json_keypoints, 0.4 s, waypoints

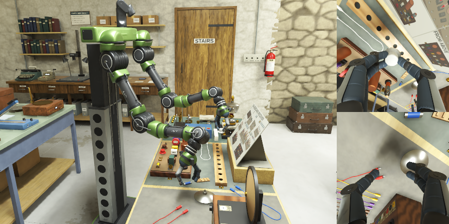R 556 -426 111, 2 0 -100, 74 68 1, 60, tips 0 -39 146, 12 38 147, -12 38 147. L 676 39 227, -1 1 -100, 77 -64 -1, 18, tips 0 17 144, 12 -18 145, -12 -18 145. Base. Camera 779 -1537 801, -27 92 -29, 96 27 -1
{"right": {"points": [554.1, -426.1, 231.2, 526.7, -453.4, 110.8, 585.3, -399.3, 111.6], "thumb": [0.0, -39.3, 145.6], "index": [11.5, 37.6, 146.7], "middle": [-11.5, 37.5, 146.8]}, "left": {"points": [676.9, 37.4, 346.8, 690.7, 26.4, 226.6, 661.5, 50.6, 227.0], "thumb": [0.0, 17.1, 143.5], "index": [11.5, -18.0, 145.0], "middle": [-11.5, -17.8, 145.1]}, "base": [0.0, 0.0, 0.000]}

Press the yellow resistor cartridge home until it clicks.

{"right": {"points": [546.8, -418.2, 238.2, 520.2, -446.6, 117.8, 578.9, -392.4, 118.6], "thumb": [0.0, -39.3, 145.5], "index": [11.5, 38.4, 146.7], "middle": [-11.5, 37.4, 146.8]}, "left": {"points": [668.8, 46.4, 350.9, 678.1, 38.7, 230.9, 660.2, 53.6, 230.8], "thumb": [0.0, -6.4, 132.9], "index": [11.5, 4.7, 134.3], "middle": [-11.5, 2.6, 136.3]}, "base": [-75.3, 45.3, 0.126]}
